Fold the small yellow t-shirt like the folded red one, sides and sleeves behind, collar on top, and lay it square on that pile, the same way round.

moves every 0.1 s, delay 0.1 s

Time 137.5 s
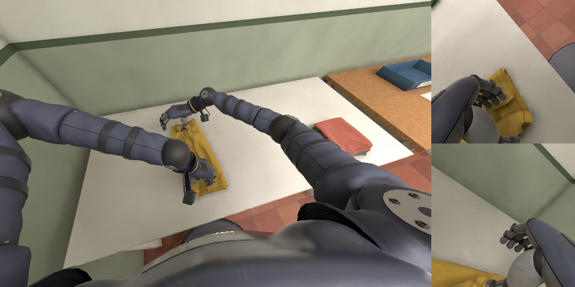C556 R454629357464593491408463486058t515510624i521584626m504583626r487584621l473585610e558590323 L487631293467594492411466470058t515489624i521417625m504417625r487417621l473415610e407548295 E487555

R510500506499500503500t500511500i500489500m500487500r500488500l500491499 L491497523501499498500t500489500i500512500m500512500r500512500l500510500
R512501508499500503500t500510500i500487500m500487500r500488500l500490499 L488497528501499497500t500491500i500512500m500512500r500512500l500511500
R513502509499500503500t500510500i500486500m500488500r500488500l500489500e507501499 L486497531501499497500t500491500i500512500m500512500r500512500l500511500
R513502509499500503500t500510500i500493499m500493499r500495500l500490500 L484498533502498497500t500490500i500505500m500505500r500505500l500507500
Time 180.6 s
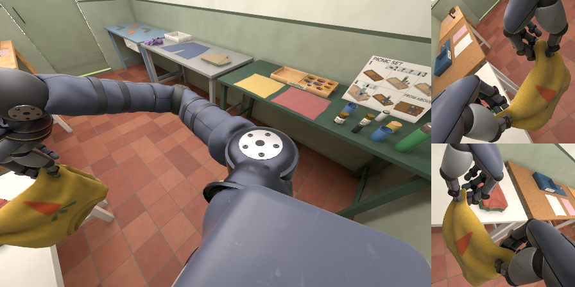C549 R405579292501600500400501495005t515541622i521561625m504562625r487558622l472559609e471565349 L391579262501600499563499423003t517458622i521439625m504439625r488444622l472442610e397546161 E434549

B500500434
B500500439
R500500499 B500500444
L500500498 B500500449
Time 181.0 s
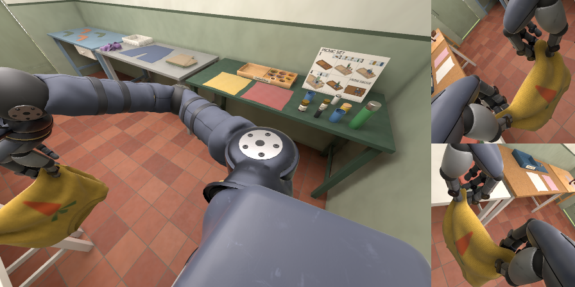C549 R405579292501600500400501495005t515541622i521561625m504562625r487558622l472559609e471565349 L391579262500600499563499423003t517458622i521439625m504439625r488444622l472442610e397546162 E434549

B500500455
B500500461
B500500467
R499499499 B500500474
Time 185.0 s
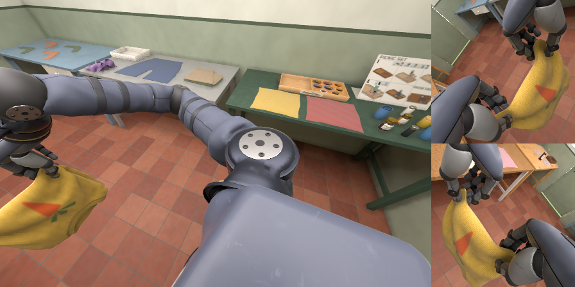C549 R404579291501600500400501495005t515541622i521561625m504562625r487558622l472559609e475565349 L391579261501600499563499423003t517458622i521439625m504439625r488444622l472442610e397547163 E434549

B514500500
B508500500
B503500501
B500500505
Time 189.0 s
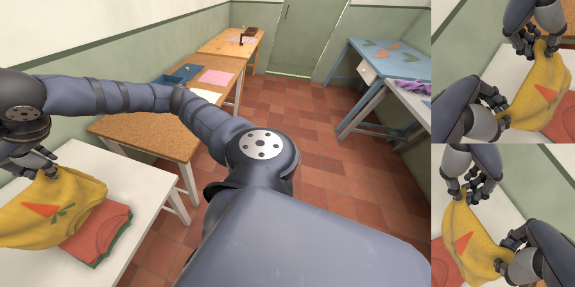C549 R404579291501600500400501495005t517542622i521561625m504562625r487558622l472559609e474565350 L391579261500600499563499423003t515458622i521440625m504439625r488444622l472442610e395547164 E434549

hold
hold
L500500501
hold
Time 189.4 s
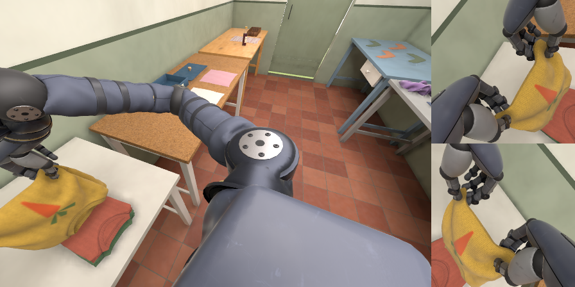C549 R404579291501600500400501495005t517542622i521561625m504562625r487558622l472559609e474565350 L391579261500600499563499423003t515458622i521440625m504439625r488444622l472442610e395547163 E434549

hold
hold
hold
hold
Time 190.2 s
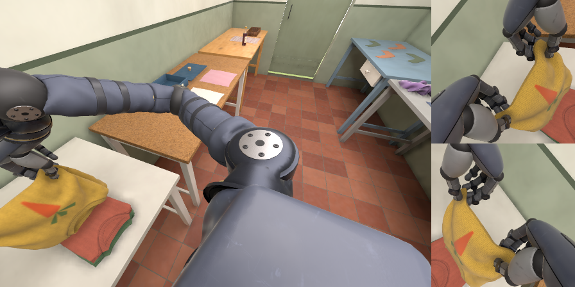C549 R404579292501600500400501495005t517542622i521561625m504562625r487558622l472559609e474566350 L391579262500600499563499423003t515458622i521440625m504439625r488444622l472442610e395547164 E434549

E568506
E600509
E626511
E641512
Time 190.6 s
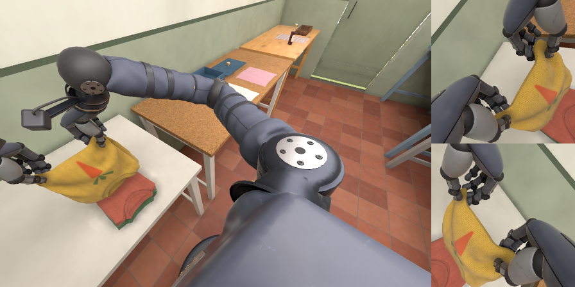C551 R428579319501600500403501525005t517542622i521561625m504562625r487558622l472559609e512565353 L406579294500600499537499407003t515458622i521440625m504439625r488444622l472442610e380546200 E452550

E644513
E634512
E614510
E584507
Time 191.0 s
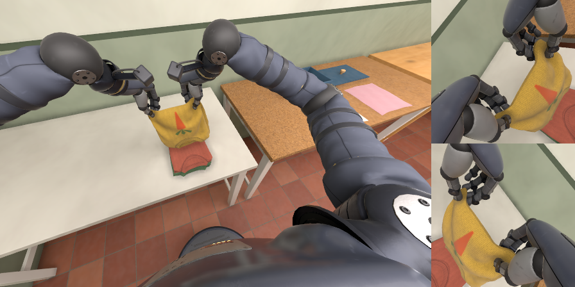C554 R492578347501600499435501576005t517542622i521561625m504562625r487558622l472559609e581564327 L460578339500600499477499403003t515458622i521440625m504439625r488444622l472442610e385545276 E487553

E549504
hold
hold
hold
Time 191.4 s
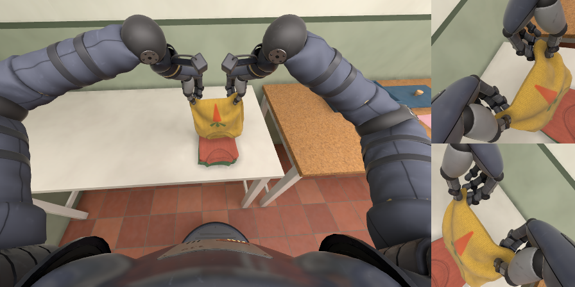C555 R519577346501600499454501589005t517542622i521561625m504562625r487558622l472559609e600564307 L486577346499600499456499410003t515458622i521440625m504439625r488444622l472442610e399545302 E500554

hold
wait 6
R500500498 L500500498
R500501496 L500501496
R500501493 L499501494
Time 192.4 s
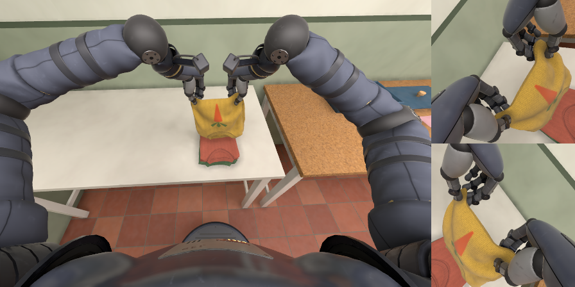C555 R519577346501600499454501589005t517542622i521561625m504562625r487558622l472559609e601564307 L486577346499600499455499411003t515458622i521440625m504439625r488444622l472442610e399545302 E500554

R500502491 L499502491
R500504487 L499504487
R499505484500501500500 L499506484500501500500
R499506483 L500506484
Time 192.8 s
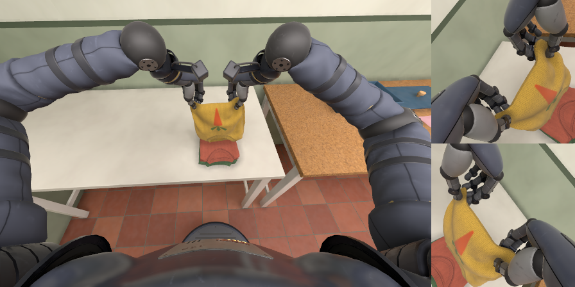C555 R519579341500600499455501589005t517542622i521561625m504562625r487558622l472559609e602564306 L486579341499600499455499411003t515458622i521440625m504439625r488444622l472442610e397545301 E500554

R499507484 L500506484
R500508484 L499507485
R500508484500500500500 L499508485500501500500
R500508485 L500509485
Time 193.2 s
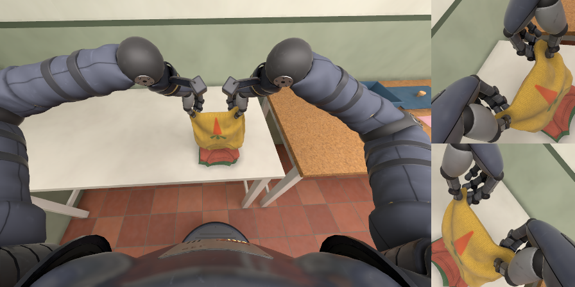C555 R519582334500600500455500589005t517542622i521561625m504562625r487558622l472559609e603566305 L486582334499600500454499411003t515458622i521440625m504439625r488444622l472442610e395547300 E500554

R500509485500501500500 L500509486
R500509485 L499509486500501500500
R499509485 L499510486
R499510486 L499511487
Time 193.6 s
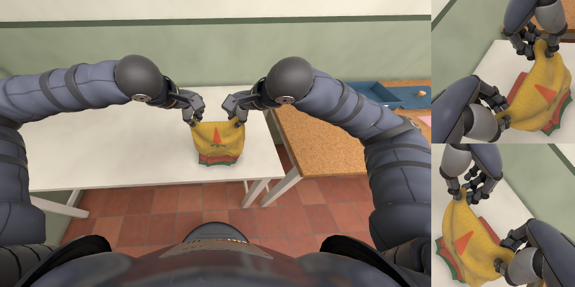C555 R519586327500600500456500590005t517542622i521561625m504562625r487558622l472559609e604569304 L485586328500600500453500412003t515458622i521440625m504439625r488444622l472442610e394549299 E500554

R500512488500501500500 L500511489
R500514492499501500500 L500513493499501500500
R500515498498500500500 L500515498e498506499
R500514505497500500500 L500515505498501500500e499505500
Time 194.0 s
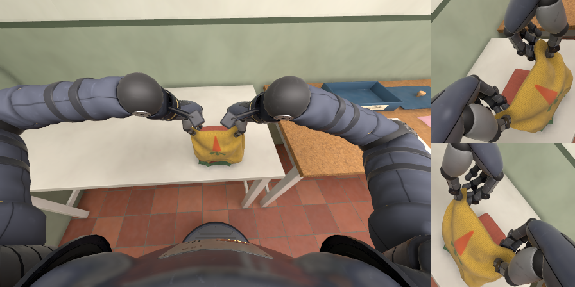C555 R518592323500600499457501590005t517542622i521561625m504562625r487558622l472559609e605572303 L485592324500600499452499412003t515458622i521440625m504439625r488444622l472442610e393552298 E500554

R500512511497500500500 L500513511497500500500e499505500
R500512514497500500500 L500511513496500500500
R500510515497500500500 L500510514496500500500
R501509515496500500500 L500509515496500500500
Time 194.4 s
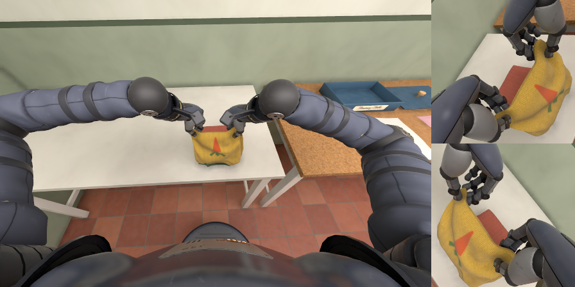C555 R518597328500600494457505590005t517542622i521561625m504562625r487558622l472559609e605575301 L485597328500600494452495413003t515458622i521440625m504439625r488444622l472442610e393554298 E500554

R501508515495500501500 L500508516495500500500
R500507516495500501500 L501507517495500500500
R500506517496500500500 L501506517496500500500
R501506517496500500500 L501506517496500500500
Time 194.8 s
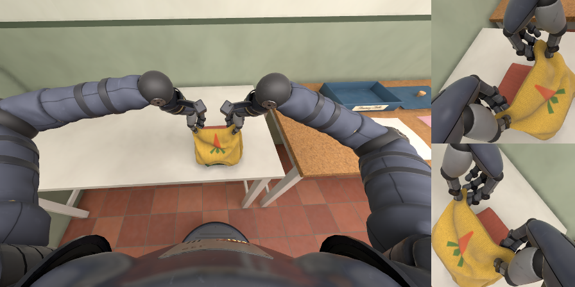C555 R518601335500599487457512589005t517541622i521561625m504562625r487558622l472559609e604576301 L486601336500599487452488413003t515458622i521440625m504439625r488444622l472442610e395556300 E500554

R501506517495500500500 L501507516495500500500
R501507517495501500500 L500507516495500500500
R501508516496501501500 L500507517496500500500
R501508516496500501500 L501508516496500500500
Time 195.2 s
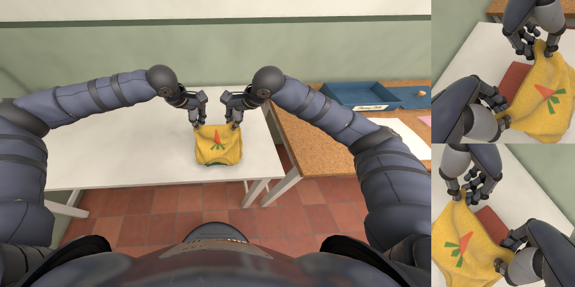C555 R519604342500598480457518589005t517541622i521561625m504562625r487558622l472559609e602577303 L486604343499598479452482414003t515458622i521440625m504439625r488444622l472442610e398557302 E500554

R500508516496500500500 L501509515496500500500
R500508515496500500500e494499504 L501509515496500500500
R501509515496500500500e495498504 L500509516496499501500
R501509515496500500500 L500509516496499501500
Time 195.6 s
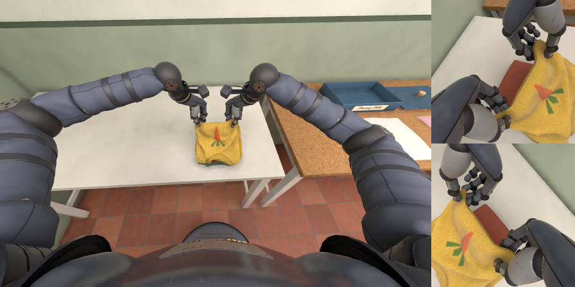C555 R519608348499596473457524587005t517541622i521561625m504562625r487558622l472559609e599577304 L486608349499596473452476416003t515458622i521440625m504439625r488444622l472442610e402559305 E500554

R501510515496500500500 L500509515496500500500e509502505
R500510515496500500500 L500510514496500500500e509500505
R500511514496500500500 L500511514496500500500e511502506
R501511514496500500500 L501512514496500500500e511506505
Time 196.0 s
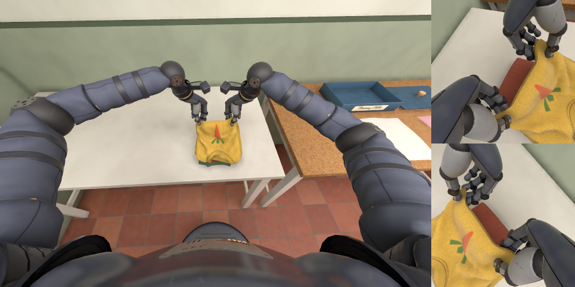C555 R519612355499594466457530585005t517541622i521561625m504562625r487558622l472559609e596577306 L486612356499594466452470417003t515458622i521440625m504439625r488444622l472442610e406560307 E500554

R501512514496500500500 L501512513496500500500
R501513513496500500500 L501512512496500500500
R500513512496500500500 L500513512496500500500
R500513511496500501500 L500513512496500500500
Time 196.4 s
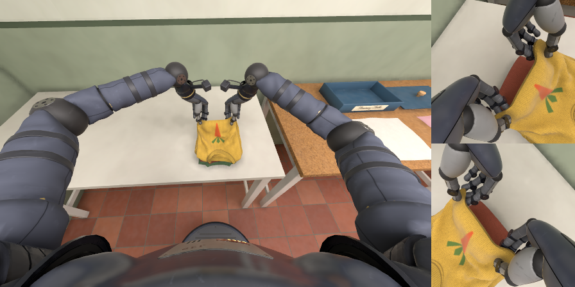C555 R519618361499592460457536583005t517541622i521561625m504562625r487558622l472559609e591578308 L486617361499592460452465420003t515458622i521440625m504439625r488444622l472442610e412563310 E500554

R500514511496500501500 L500514511496500500500
R501514511496500500500 L500514511496500501500
R501514511496500500500 L501514511496500501500
R500514511497500500500 L501514511497500500500
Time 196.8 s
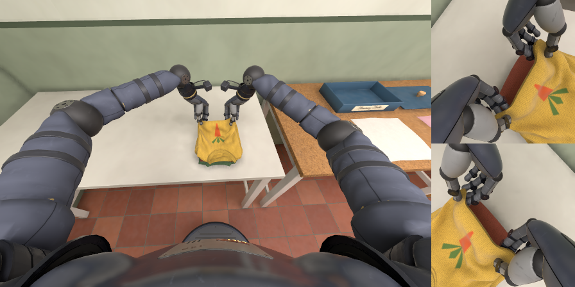C555 R520624365499589454457541580005t517541622i521561625m504562625r487558622l472559609e586580310 L486623366498589454452459422003t515458622i521440625m504439625r488444622l472442610e418566312 E500554

R500514510497500500500 L500515510497500500500
R501514509497500500500 L500515509497500500500
R500514509497501500500 L500514509497500500500
R500513508498501500500 L500512508497500500500
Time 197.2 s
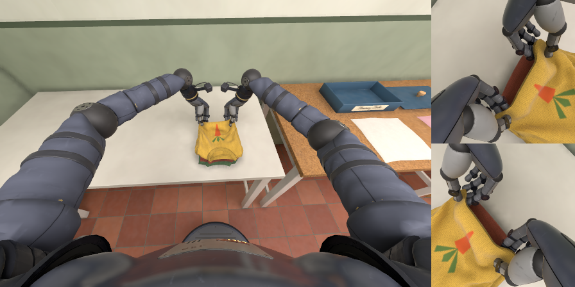C555 R520630369499586449457545578005t517541622i521561625m504562625r487558622l472559609e580580311 L487630370499586450452455425003t515458622i521440625m504439625r488444622l472442610e426569314 E500554

R500510506498500500500 L500510506
R500506504 L500507504
R500503502 L500504502500500501500
hold
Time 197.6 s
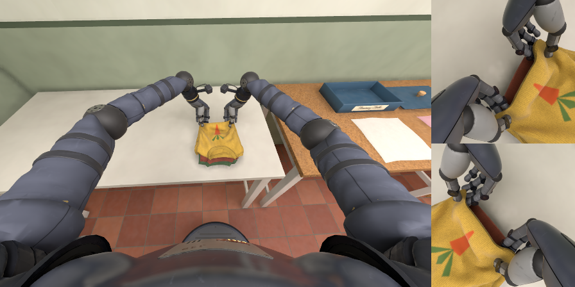C555 R520634372498585447457547577005t517541622i521561625m504562625r487558622l472559609e575581312 L487634373498585448452453426003t515458622i521440625m504439625r488444622l472442610e431571314 E500554

L500500500500500500500
hold
hold
hold
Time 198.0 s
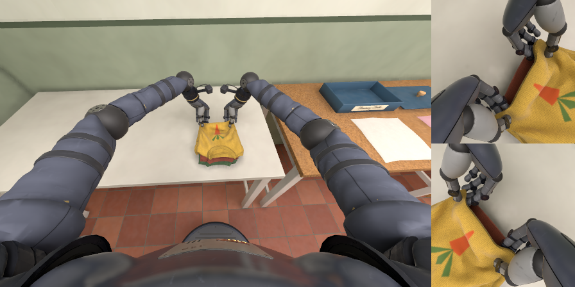C555 R520634372498585447457547577005t517541622i521561625m504562625r487558622l472559609e575581312 L487634373498585447452453426003t515458622i521440625m504439625r488444622l472442610e432572315 E500554

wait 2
R500502503 L500502502
R500503505 L500504504499499500500
R500502504t499505498i500495498m500498499r500501500l500502500 Lt501496498i500505498m500502499r500498500l500498500
Rt499495501i500500499m500501500r500505500l500506500 Lt500506501i500499500m500499500r500494500l500493500
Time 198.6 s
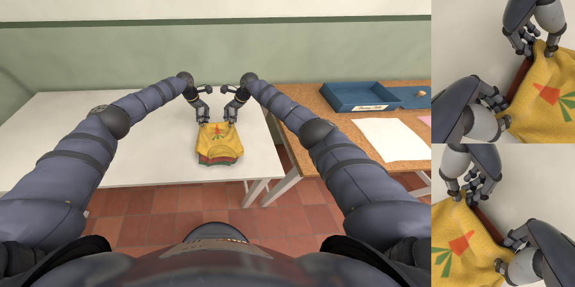C555 R520635373498585447457547577005t517541622i521561625m504562625r487558622l472559609e574581313 L487635374499585447453453426003t515458622i521440625m504439625r488444622l472442610e433572315 E500554

Rt498489502i500503501m500503501r500507500l500508500 L500500500t500512502i500496500m500497500r500492500l500491500
Rt498488502i500504501 Lt500512502i500495501m500496500r500493500
Rt499490502 Lt500510501
Rt500496500m500501500 Lt500504500
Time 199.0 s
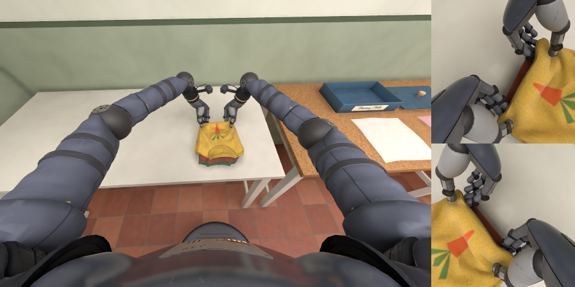C555 R520635373498585447457547577017t515532624i521564626m504564625r487564622l472566609e573581313 L487635374499584446453452426016t515468624i521437625m504436625r488436622l472434610e434572315 E500554

Lt500501500
Rt500498500i500502500m500503500r500503500l501503500 Lt500503500i500496499m500496500r500496500l500496500
R500499500t500492500i500508500m500508500r500509500l501508500 L500499500t500508500i500492499m500492500r500492500l500491500
R500498500t500493500l500508500 L500498501501500500500i500492500
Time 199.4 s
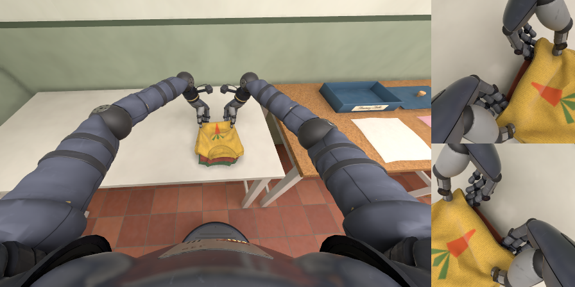C555 R520635373498585447457547577024t515527624i521566626m504566625r487567622l472569609e573581313 L487635374499584447453452426025t515473624i521433625m504433625r488433622l472431610e434572315 E500554

R500498502502500500500 L500498502502500500500t500505500
R500499505504500500500 L500498505504500500500
R500498509508500499500 L501497509508500499500
R500497513511500499500 L501496513511500499500
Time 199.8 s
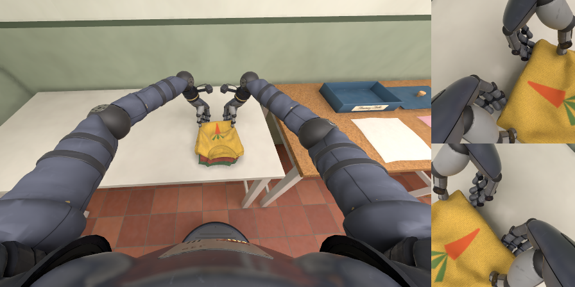C555 R520634375499587451457544579037t515521624i521573626m504573625r487574622l472575609e574581313 L487634376499587451453456424038t515480624i521427625m504427625r488427622l472424610e433572315 E500554

R501495515512500500500 L500496515512500500500
R501494515511500500500 L500494515511500500500
R501492514510500500500 L500492514510500500500e494493500
R502490512508500500500 L500490513509500499500
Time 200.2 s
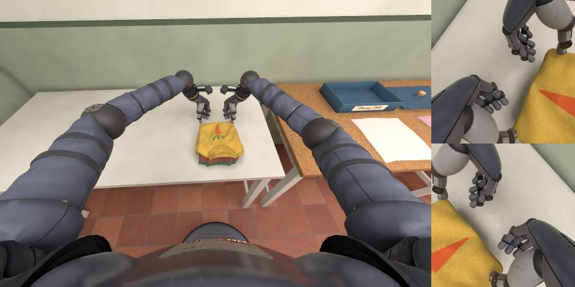C555 R520632382499594466457530585037t515521624i521573626m504573625r487574622l472576609e576580312 L487632383499594466453470417038t515480624i521427625m504427625r488427622l472424610e430571314 E500554

R502487508507500500500 L499487509507500499500
R501484504506500500500 L498485504506500500500
R501483501504500500500e509492500 L498483501504500500500
R502482499502500500500 L499482499502500500500
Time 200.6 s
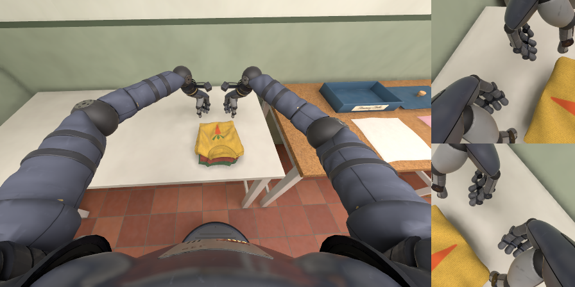C555 R521626386499597476457521588037t515521624i521573626m504573625r487574622l472576609e579579312 L486627387499597476452479415038t515480624i521427625m504427625r488427622l472424610e427568314 E500554

R502482499501500500500 L499482499501500500500
R501483498501500500500 L499482498501500500500
R501482498501500500500 L498482498501500500500
R501483497501500500500 L498483497501500500500
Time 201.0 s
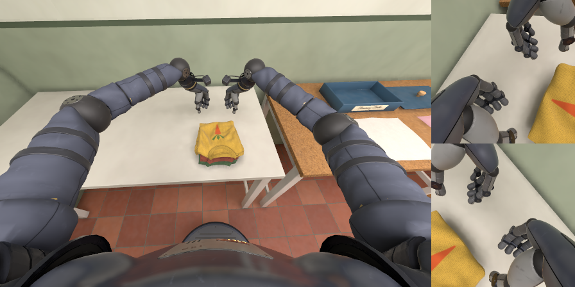C555 R521619385499598478457519588037t515521624i521573626m504573625r487574622l472576609e582576312 L486619386500598478452481414038t515480624i521427625m504427625r488427622l472424610e424564314 E500554

R501487498 L499488497
R500492499 L500492499
R500497499
L500499500
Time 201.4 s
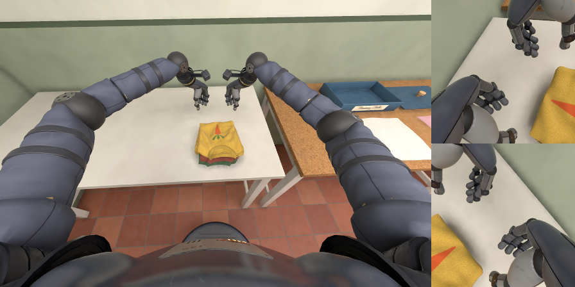C555 R522614385499598479457519588037t515521624i521573626m504573625r487574622l472576609e583574312 L485614386500598479452481414038t515480624i521427625m504427625r488427622l472424610e422562314 E500554

hold
hold
R501497496501500500500t500497500i500502500m500503500r501502500l500503500 L500497496t500502500i500498500m500497500r500497500l500498500
R501493492502499499500t500496500i500503500m500504500r501503500 L499493491501499500500t500504500i500496500m500496500r500495500l500496500
R503487485502499499500t500496500i500504500m500504500r500503500l500504500 L499487483503499500500e482490495
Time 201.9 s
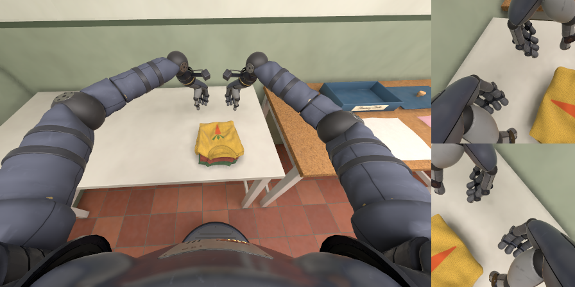C555 R522614384499598479457518588038t515521624i521574626m504573625r487574622l472576609e584574312 L485614385500598479452481414039t515480624i521426625m504426625r488426622l472424610e421562314 E500554

R503481477503499500500t500497500m500503500r500503500 L499482475504499500500t500504500i500496500m500497500r500496500l500496500
R504478469504498500500t500496500i500503500m500503500r500503500l500503500 L498478468504499500500m500497500
R505478464505498500500i500503500m500503500r500503500l500503500 L498478463504498500500t500504500i500497500m500496500r500497500l501496500
R505481463504498500500t500496500i500504500m500503500r500504500l500504500 L498480461504498500500i500497500r500497500
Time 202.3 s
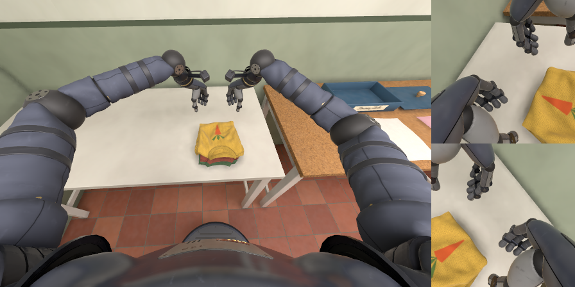C555 R523607375500599484455514588047t515516624i521578626m504578626r488578622l472580609e593573309 L485607375500599484454486412048t515485624i521422625m504422625r488421622l472419610e411558310 E500554

R505484461504498500500m500503500 L498483459504498500500t500504500i500496500m500497500r500497500l500497500
R505486460504498500500t500497500i500503500m500503500r500503500l500503500e525496486 L498485458504498500500e478490487
R505487460504498500500t500497500i500503500m500503500r500503500l500503500 L498487457504499500500t500503500i500497500m500497500r500497500l500498500e480490487
R505489460503498500500 L498489457504499501500
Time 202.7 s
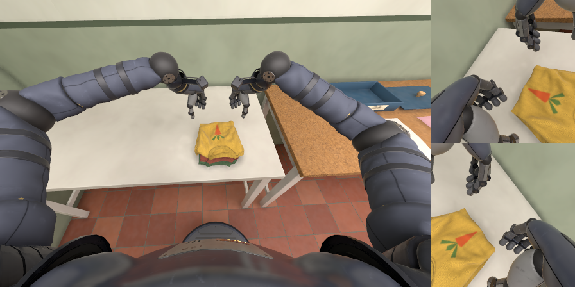C555 R526599358501600492453507588054t515512624i521582626m504582626r488582622l472584609e604572303 L484599357501600492457493410056t514489624i521418625m504418625r488418622l472415610e400553304 E500554

R504491460503498500500t500497500i500503500m500503500r500503500l501501500 L499490458504498500500t501502500i500498500m500497500r500497500l500498500
R503494464503498500500m500502500l501501500 L499493461503498500500
R503496469502498500500 L499496466502499500500t500502500l500499500
R502498478501498500500l500501500 L499498477501499501500
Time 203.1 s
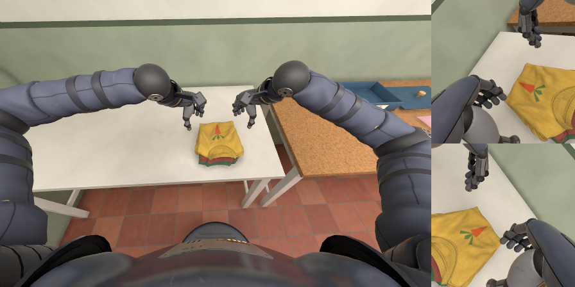C555 R527595342501600499451501587061t514509624i521585626m504585626r488585622l473587609e612571297 L483595339501600498459499409061t515491624i521415625m504415625r487415622l472413610e394551299 E500554

R501499487501499500500 L499500487
R501500494 L500500494500500500500
hold
hold
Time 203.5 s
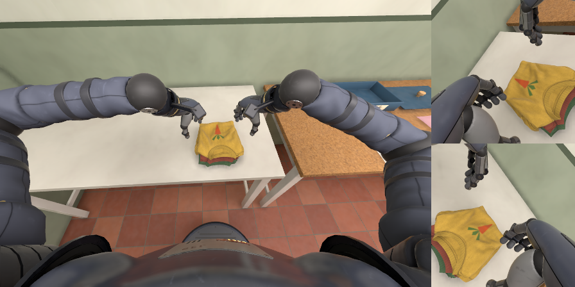C555 R528594335500600501449499586062t515508624i521585626m504585625r488586622l473588609e615571294 L483594332500600500460500408062t515492624i521415625m504415625r487414622l472412610e393551298 E500554

hold
R502500501500498501500t500509500i500493500m500491500r500492500l500491500 L498500500501502499500t500490500i500508500m500508500r500508500l500507500
R505500501501496502500t500512500i500489500m500488500r500488500l500487500 L495501500501504498500t500487500i500512500m500512500r500512500l500510500
R510501501502492504500t500512500i500489500m500488500r500488500l500489500 L491502499502508496500t500488500i500512500m500512500r500512500l500509499
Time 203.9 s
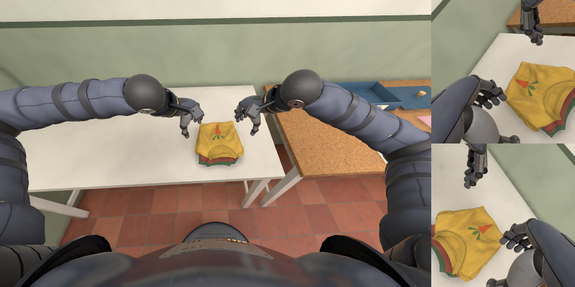C555 R529594335500600501447499585054t515513624i521582626m504581626r488582622l473582609e616572293 L483594332501600501458501409054t515488624i521419625m504419625r487418622l472417610e392552297 E500554

R513503501503489506500t500510500i500488500m500487500r500488500l500489500 L488503499504511495500t500490500i500512500m500512500r500513500l500509499
R514505502503488507500t500509500i500486500m500487500r500487500l500488500 L487504499505512494500t500491500i500512500m500512500r500513500l500510500
R513506502503487507500t500509500i500487500m500489500r500488500l500488500 L488506500504512494500t500491500i500512500m500512500r500512500l500512500e477505473
R512508502504487507500t500510500i500493500r500494500l500495500 L490508500504513494500t500490500i500506500m500505500r500506499l500510500
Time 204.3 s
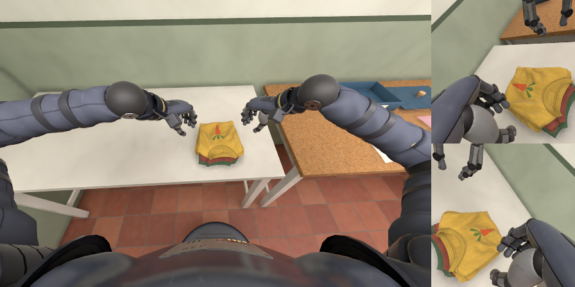C555 R534596336491599504435491575024t515525624i521566626m504564626r488565622l472567609e624573284 L478596332509599506445510417025t515474624i521435626m504435625r487435622l472430609e383555288 E500554

R512510503504488508500t501502499i500497499m500498499r500497500l500497500 L490510501504513493500t501500500i500501500m500501500r500503499
R511511502503488507500t501507498i500494498m500497499 L491511500504512493500t501496499i499504499m500502500
R510512502503487507500t501500500i500498500m500499500 L491512500504512494500t500498500i500502500
R509514502503487507500t500506499i500496499m500498499 L492514500504512494500t500495499i500503499m500501499
